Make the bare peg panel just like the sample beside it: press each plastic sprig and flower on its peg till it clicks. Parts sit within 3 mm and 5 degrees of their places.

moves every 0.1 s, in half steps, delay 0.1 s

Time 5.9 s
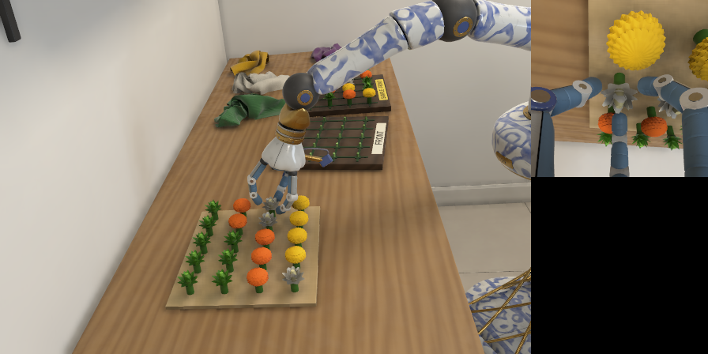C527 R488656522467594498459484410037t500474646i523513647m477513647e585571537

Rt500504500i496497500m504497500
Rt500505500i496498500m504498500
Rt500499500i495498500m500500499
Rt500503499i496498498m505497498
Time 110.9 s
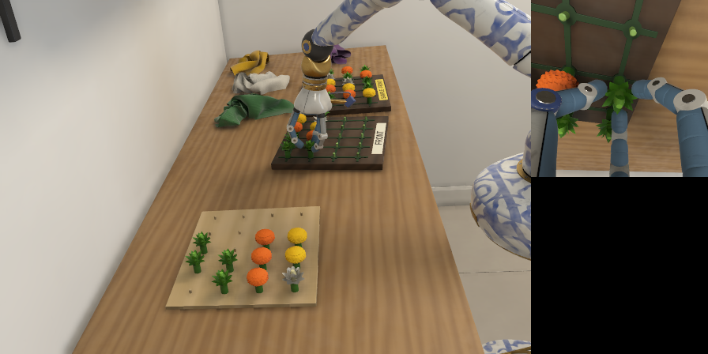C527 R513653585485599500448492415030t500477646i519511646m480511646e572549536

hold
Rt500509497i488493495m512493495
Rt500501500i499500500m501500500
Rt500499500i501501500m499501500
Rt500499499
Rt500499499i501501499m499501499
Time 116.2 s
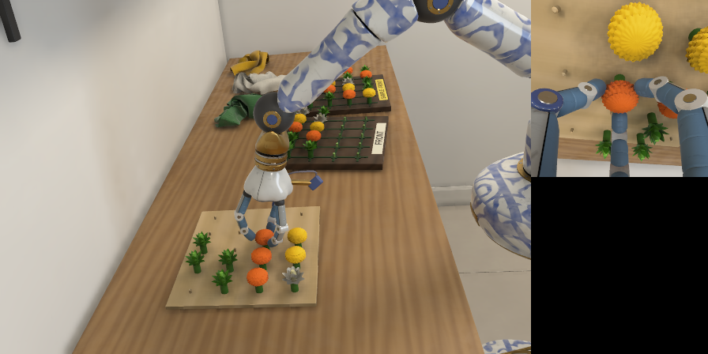C527 R485656490482598498457491410033t500476647i521513647m478512647e563548487

hold
R502490500
R502478500
R502464502i489493495
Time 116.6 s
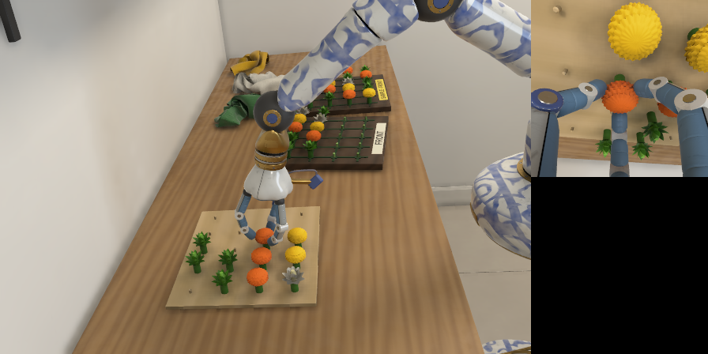C527 R485654490482598498457491410032t500477647i521513647m479512647e564547488

R502458506
R510450529
R522446558500502500500
R532456583
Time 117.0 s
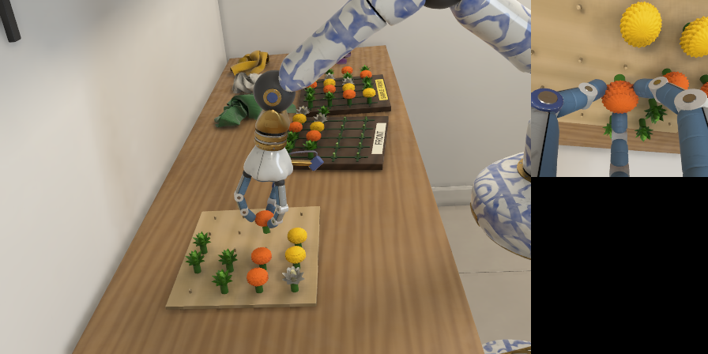C527 R487644496482598498457490410032t500477647i521513647m479512647e569541491

R537472597
R539486603500502498500
R538490607
R538492605e517488541
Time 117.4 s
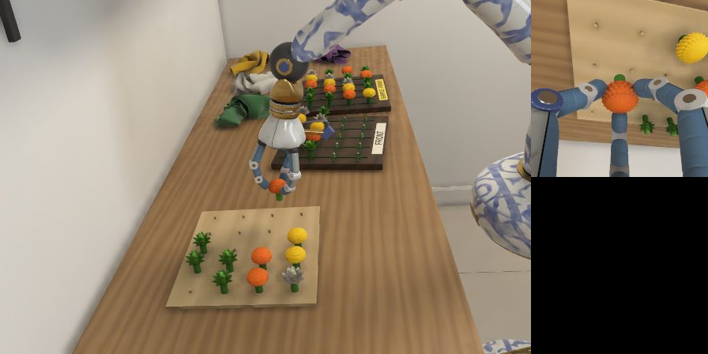C527 R495640518482598498455490411032t500477647i521513647m479512647e574535501

R540492605500502500500
R540494605
R540494607500504500500
R540496607
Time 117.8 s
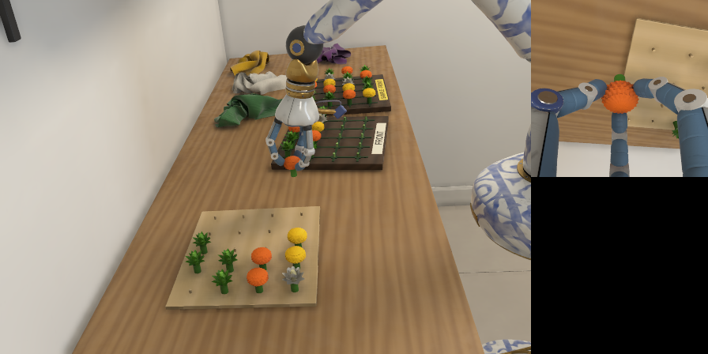C527 R505638543482598498454490412032t500477647i521513647m479512647e578533511

R540494605502502498500
R538494605502502498500
R538496605500504500500
R540498607
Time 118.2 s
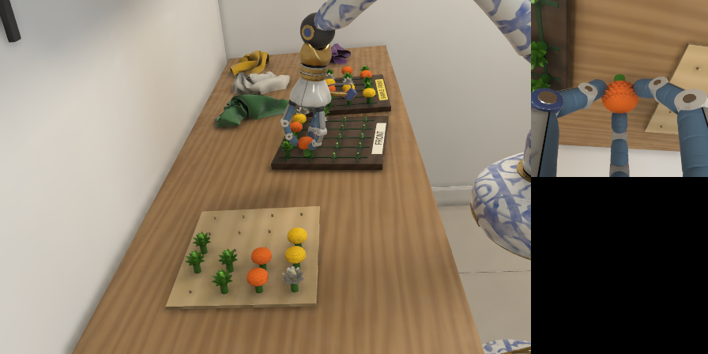C527 R512637562482598499452490413032t500477647i521513647m479512647e580534521

R540498605502502500500e505514546
R538498605502504500500e503516544
R540500605e502520550
R540500607e506524555
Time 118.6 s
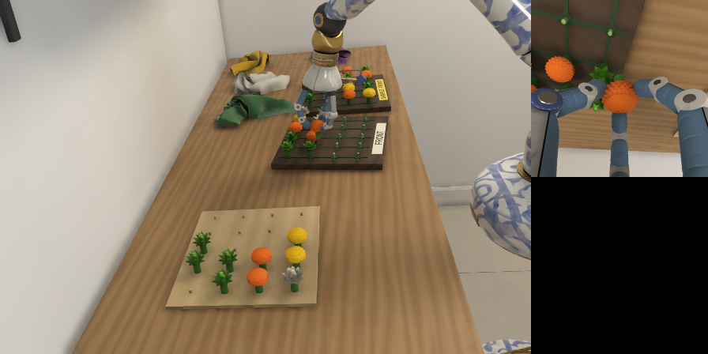C527 R521637585482598500451491414032t500477647i521513647m479512647e581537532

R540500605500502500500e506530557
R540500605
R540502605502504500500
R540502605
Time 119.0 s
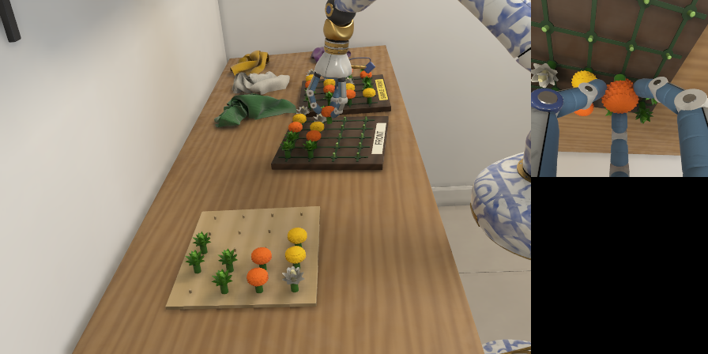C527 R529637607482598500449491414032t500477647i521513647m479512647e583545544

R538502605
R538506605500502502500
R539510603
R535522591
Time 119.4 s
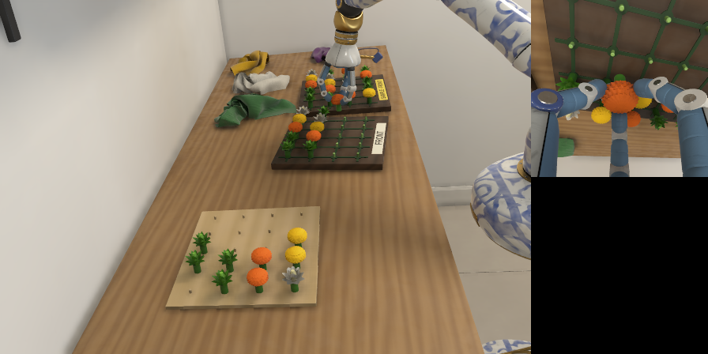C527 R539639632482598499448490415032t500477647i521513647m479512647e586558559

R529532574
R517534547
R506530523
R502518506
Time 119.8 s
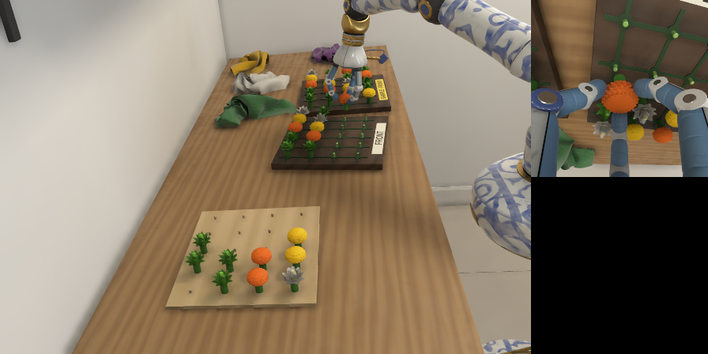C527 R542645640482598499448490415032t500477647i521513647m479512647e588570568

hold
hold
hold
R494508502
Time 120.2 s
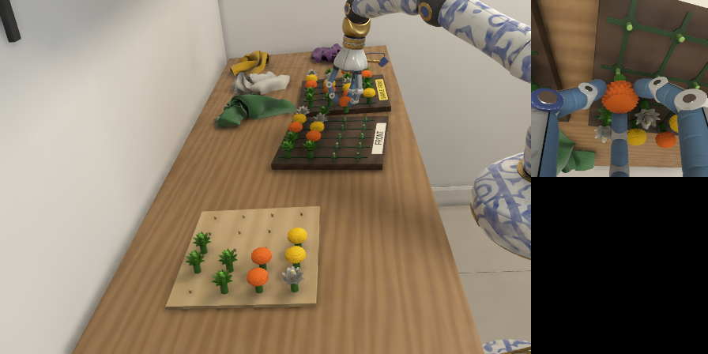C527 R542646640481598500448490415032t500477647i521513647m479512647e588570568

R492516503
R494518502
R498514500
R500514500
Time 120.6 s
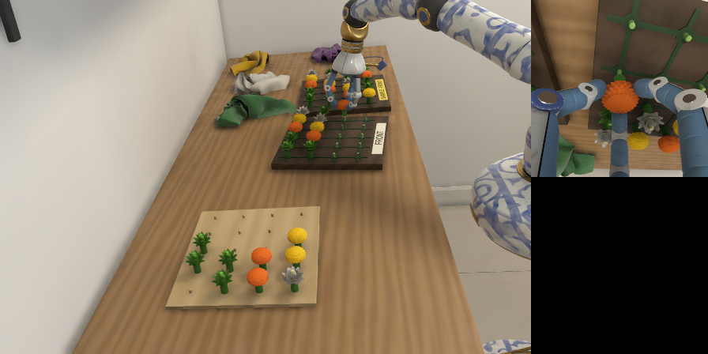C527 R541649640481598500448490415032t500477647i521513647m479512647e588573568

R500514500
R500508500
Rm512494495
hold
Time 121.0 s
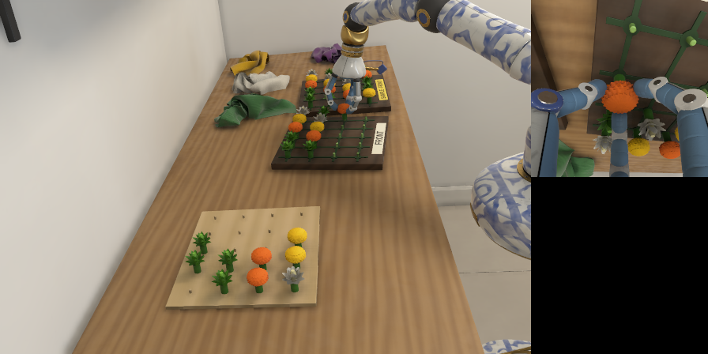C527 R541651640481598500448490415032t500477647i521512647m479512647e588574569

hold
R500516500t500514494i483489492m518491491
R500532500t500519491i477486487m524487486
R500528500i476486486m524487486
Rt500519491m523486487
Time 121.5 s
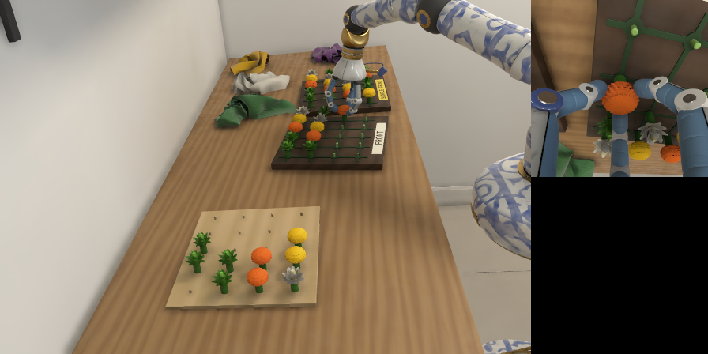C527 R541653641481598501448491415031t500478646i520512646m479512646e588575569

R498506498
R498490498
R498488498
hold
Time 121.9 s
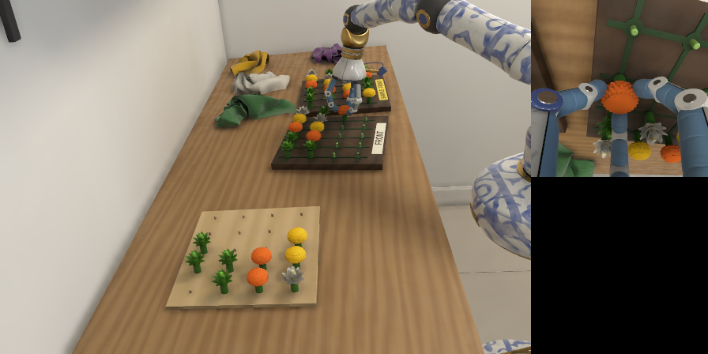C527 R541653641481598500448490415031t500477646i521512646m480512646e588575569

hold
Rt500510496i487493495m512493495
Rt500501500i499500500m500500501
Rt500499500i501501500m499501500
Rt500499499m499501499
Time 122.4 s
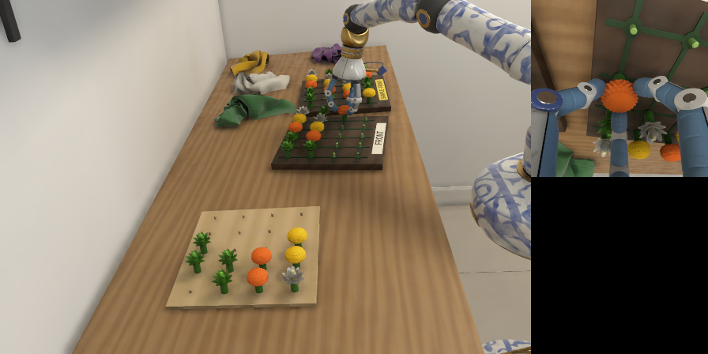C527 R541652640481598500448490415035t500474647i523512647m479512646e588574569

Rt500499499i501501499m498501499
Rt500499499i502501499m497502500
Rt500498499
Ri501501500m499501500
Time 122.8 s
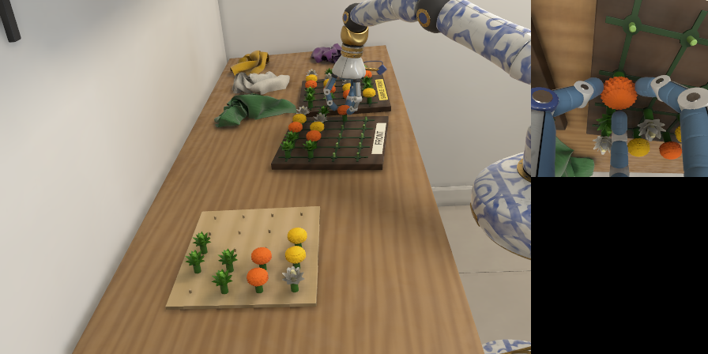C527 R541652640481598500448490415039t500472646i524513646m476514646e587574569

R500492500t500499500
R500478498t500499501i501501501m499500501
R489466481m499501501
R475462456
R459468431m499501500e474434448
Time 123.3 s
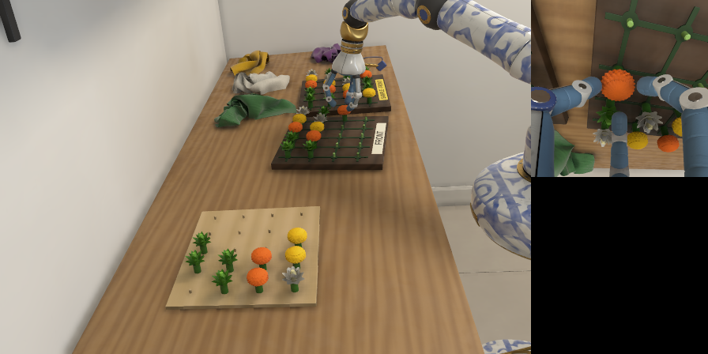C527 R539647638481598500448490415042t500471647i525514647m475514647e586567565

R450480414e470434440
R445490406500498502500e474440438
R445494406e478448442
R445494406500498502500e480458444
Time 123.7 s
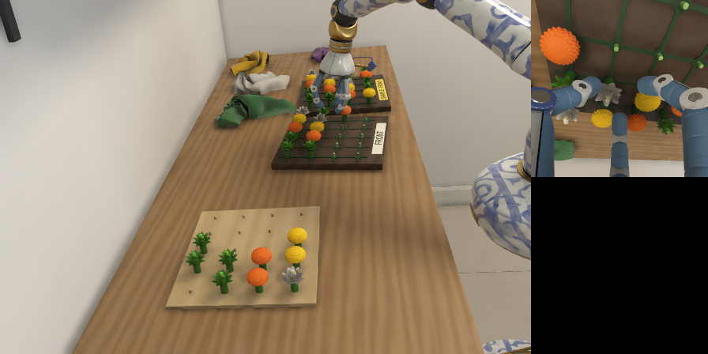C527 R527643618480598501449490415043t500471647i525514647m475515646e581554552

R445494406498498502500e482464447
R445496404498498502500e482470447
R445496406500498504500e484472449
R445498406500498504500e484476449
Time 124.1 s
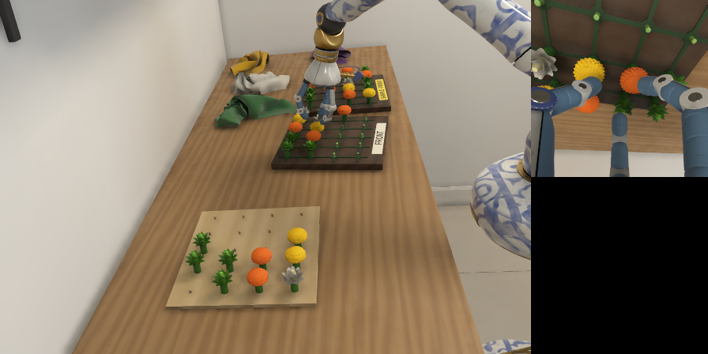C527 R517642600478598500450489414043t500471647i525514647m475515646e577547541

R445496406500498504500
R445496406
R445498406500496504500
R445500404
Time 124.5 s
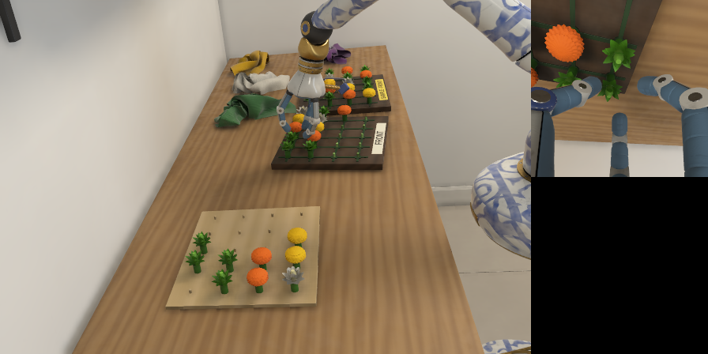C527 R505642580476597500451488413043t500471647i525514647m475515646e574543530

R445500404498498504500
R445500404500498504500
R445500406500496504500
R445502406500496504500
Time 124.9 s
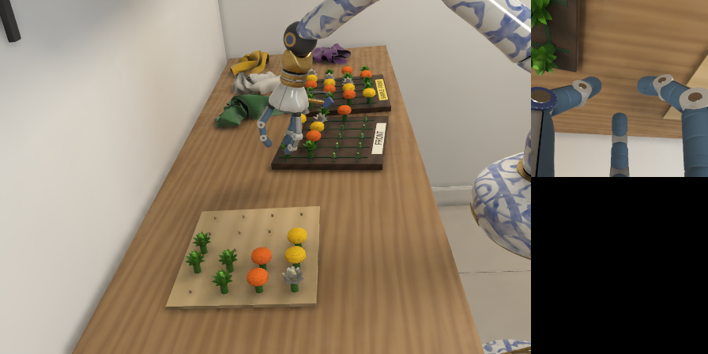C527 R491642557473596500454487412043t500471647i525514647m475515646e570543521

R445502406500498504500
R445502406500498504500e476512448
R445502406500498504500
R445504406500498504500
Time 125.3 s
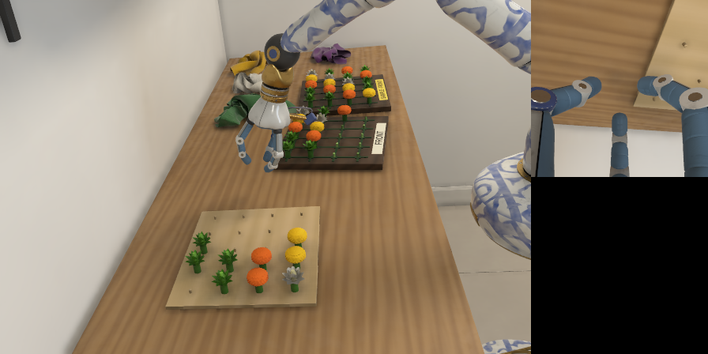C527 R481642540471596499456486412043t500471647i525514647m475515646e565545511

R445506406500498504500
R445504406500498504500
R445504406500498504500
R447506406
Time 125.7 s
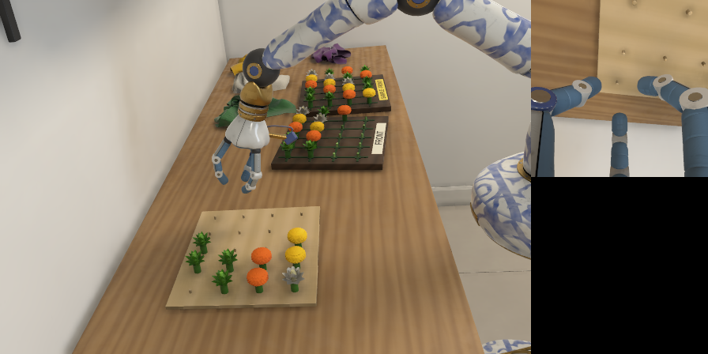C527 R469643520469595499457485411043t500471647i525514647m475515646e560551501

R447506406500498504500
R448508410
R454512420
R464518439
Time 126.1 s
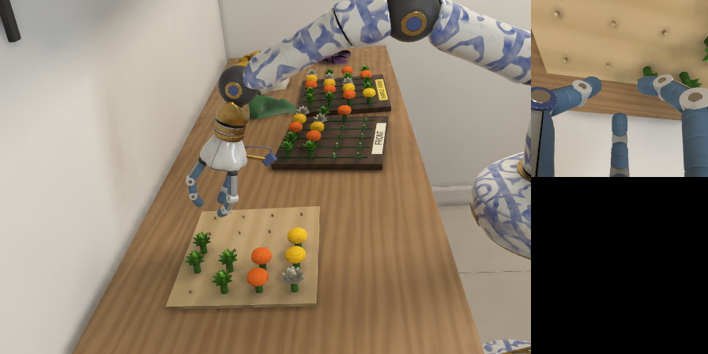C527 R458645501468595499458484410043t500471647i525514647m475515647e554561493

R479522464
R489516483
R496508494
hold
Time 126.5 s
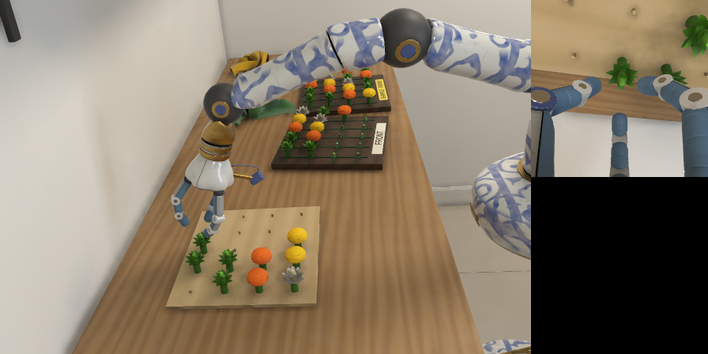C527 R453649494468595499458484411043t500471647i525514647m475515647e552567491

hold
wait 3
R500498502
hold
hold
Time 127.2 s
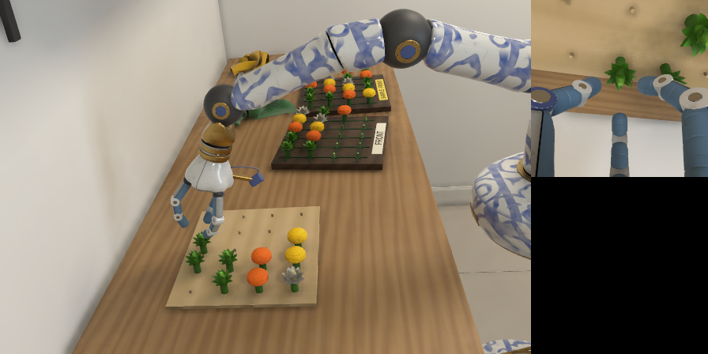C527 R453648494467594498458484411043t500471647i525514647m475515647e552566491

hold
R502508500
R502518500
R502528498
R500530498
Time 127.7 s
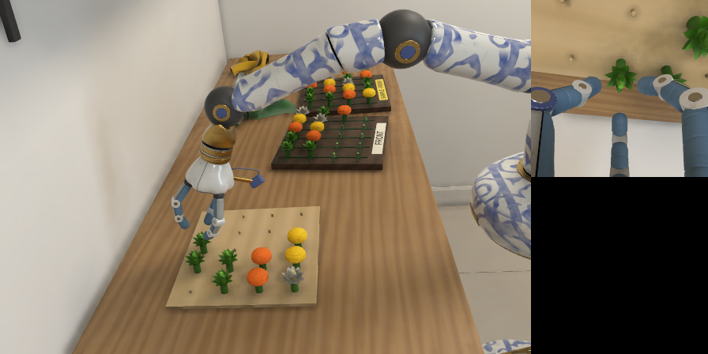C527 R453651494467594498458484410043t500471647i525514647m475515646e552568491

R500526500
R500516500
R502508500
hold
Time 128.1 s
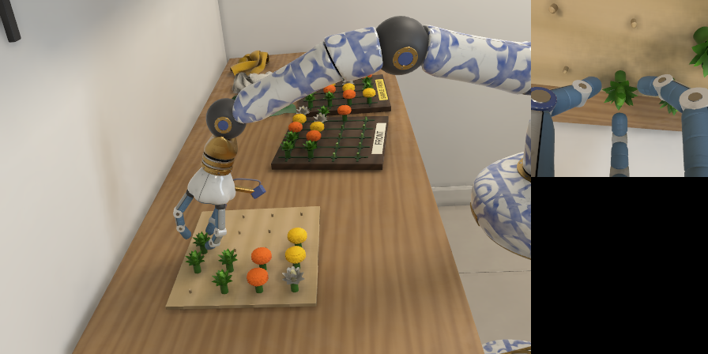C527 R453656494467594498458484411043t500471647i525514647m475515647e551569491

hold
Rt500503500i497499500m502499500
Rt500506500i495497500m504497500
hold
Rt500506500i495497500m504497500
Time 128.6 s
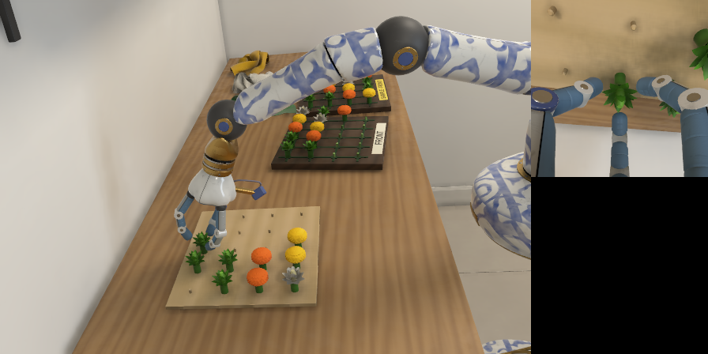C527 R454656494467594498458484411034t500476647i522513647m477513647e551569491

Rt500506500i495497500m504498500
Rt500502499i497498499m503499499
Rt500506497i491495496m509495496
Rt500510495i486491492m514492493
